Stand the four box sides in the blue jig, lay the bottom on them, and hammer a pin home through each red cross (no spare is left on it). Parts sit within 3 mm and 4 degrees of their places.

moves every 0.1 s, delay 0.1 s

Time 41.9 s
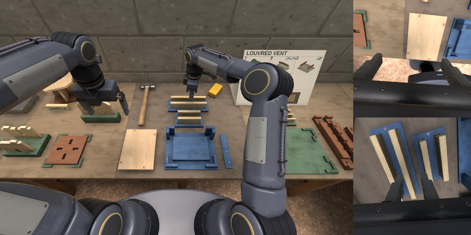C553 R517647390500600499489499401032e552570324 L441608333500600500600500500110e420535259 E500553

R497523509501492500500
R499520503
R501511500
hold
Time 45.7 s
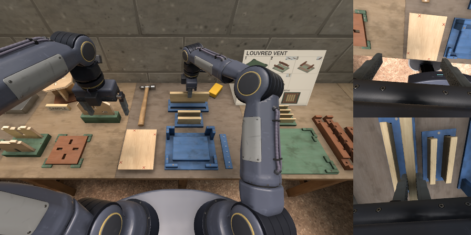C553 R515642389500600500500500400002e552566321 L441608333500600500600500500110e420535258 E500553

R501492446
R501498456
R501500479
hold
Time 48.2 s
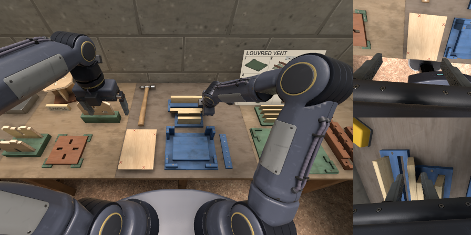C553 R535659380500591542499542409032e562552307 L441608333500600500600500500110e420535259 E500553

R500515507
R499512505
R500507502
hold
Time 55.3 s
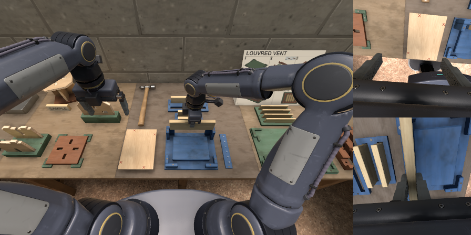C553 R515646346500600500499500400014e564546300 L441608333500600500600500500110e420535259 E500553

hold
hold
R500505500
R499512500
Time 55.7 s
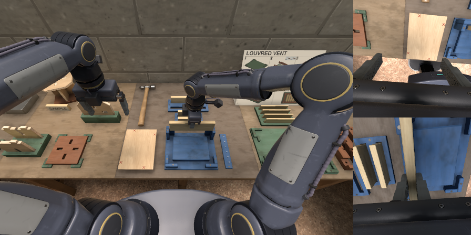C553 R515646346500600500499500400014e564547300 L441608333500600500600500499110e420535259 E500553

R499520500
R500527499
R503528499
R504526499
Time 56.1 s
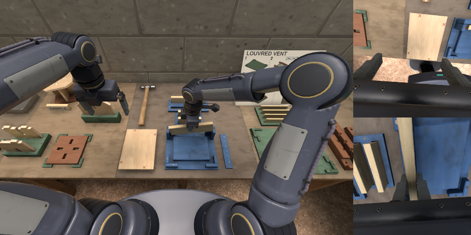C553 R515655347501600500499500400015e562550305 L441608334500600500600500499110e420535259 E500553

R502523499
R501518499
R502522499
R502521498500500500517
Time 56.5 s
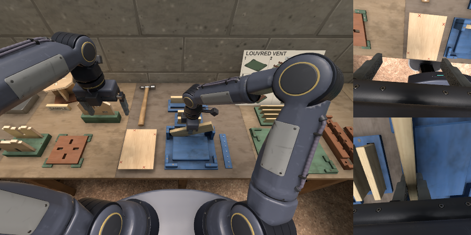C553 R515660347500600500499500400015e561552308 L441608334500600500600500500110e420535260 E500553

R502517498
hold
hold
hold
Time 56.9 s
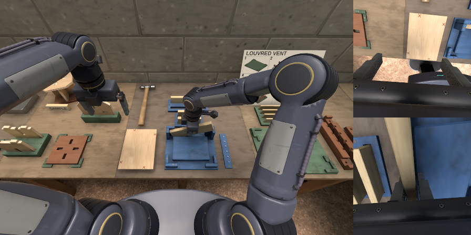C553 R515665346500600500499500400032e560553310 L441608333500600500600500500110e420535259 E500553

R500499499500500500500
hold
hold
hold
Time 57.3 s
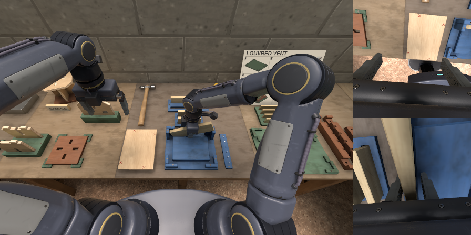C553 R515665346500600500499500400032e560553310 L441608333500600500600500499110e420535259 E500553

R501497500500500497500
R501494500500500493500
R501490499500500488500
R501487499500500484500
R501485500500500482500
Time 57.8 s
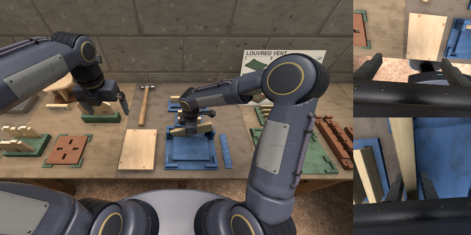C553 R515662346512599499499500400032e553552309 L441608333500600500600500500110e420535259 E500553

R501485500501500482500
R501489499501500486500
R501492499500500490500
hold
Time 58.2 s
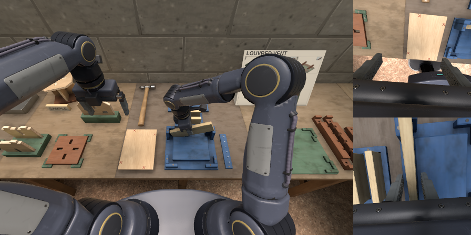C553 R516657347534594500499500400032e543552309 L441608333500600500600500500110e420535259 E500553

hold
R501499499
R501499499500500500468
hold
hold
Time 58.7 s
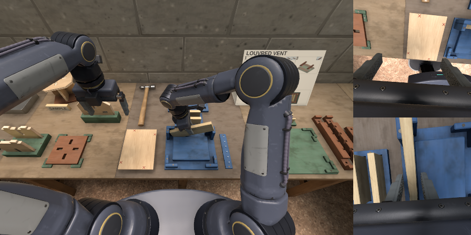C553 R516656347537593499499500400032e543552309 L441608333500600500600500500110e420535259 E500553

hold
hold
R500500500501500500500
hold
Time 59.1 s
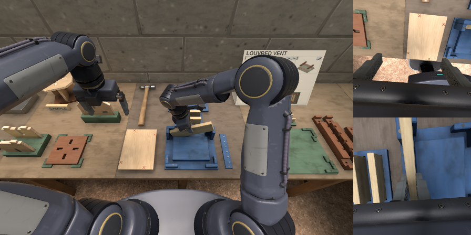C553 R516656347537593499499500400014e543552309 L441608333500600500600500500110e420535259 E500553

hold
R501495499
R502489499
R502484499
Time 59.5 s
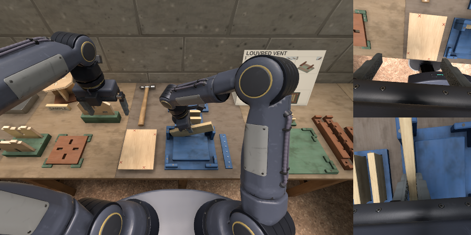C553 R516655347537593500499500400014e543552308 L441608333500600500600500500110e420535259 E500553

R502483498500500501500
R501486498500500505500
R500491499500500509500
R500491500500500514500
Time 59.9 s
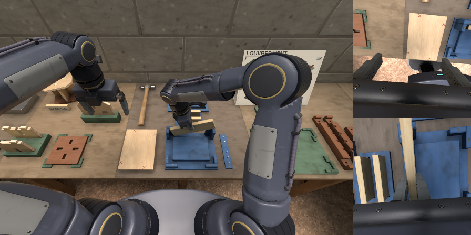C553 R516649346532595500499500400014e548549305 L441608333500600500600500500110e420535259 E500553

R500490500500500517500
R500489499500500518500
R499490499500500516500
R499494499500500511500
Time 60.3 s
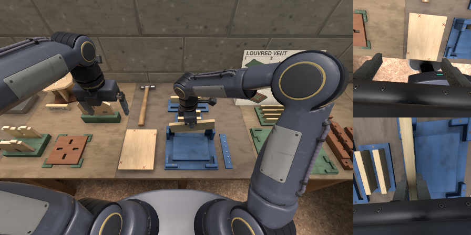C553 R516645347509600500499500400014e560546300 L441608333500600500600500500110e420535259 E500553

R499497499500500507500
R499499499500500504500
hold
hold
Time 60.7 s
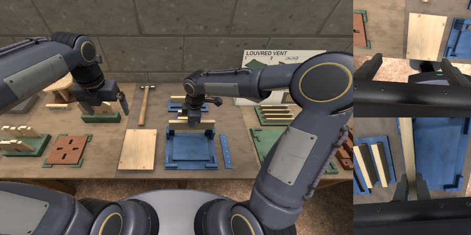C553 R515644347500600500499500400014e563546299 L441608333500600500600500500110e420535259 E500553

R500500498500500497500
R501501497500500495500
R500505497500500496500
R499508497500500498500
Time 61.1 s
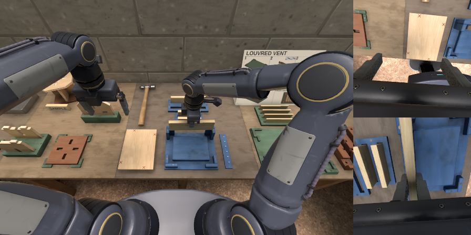C553 R515645346504600500499500400014e561546300 L441608333500600500600500500110e420535259 E500553

R499511498
R500511499
R501513499500500503500
R502516499500500505500
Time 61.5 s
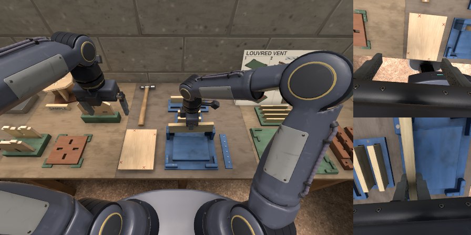C553 R515650346505600500499500400014e560547302 L441608333500600500600500500110e420535259 E500553

R502521500500500504500
R501523501
R500521500
R500516500
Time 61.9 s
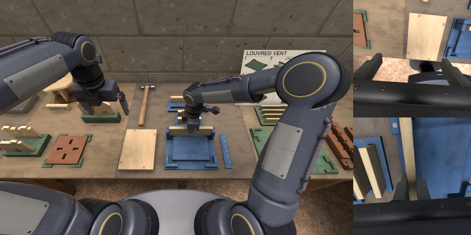C553 R515659346500600500499500400014e560551306 L441608333500600500600500500110e420535259 E500553

R501513499
R500511499
R500506499
R500502499
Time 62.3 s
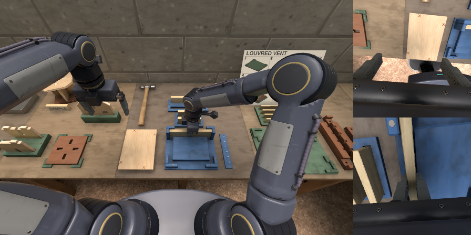C553 R515664346500600500499500400014e559553309 L441608333500600500600500499110e420535259 E500553

hold
hold
R501500499500500500518
hold
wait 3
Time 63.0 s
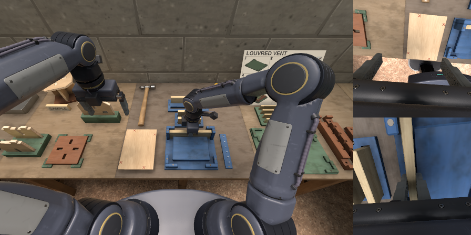C553 R515665346500600500499500400025e559553309 L441608333500600500600500500110e420535259 E500553

R500499499
R500495499
R500487499
R500475501
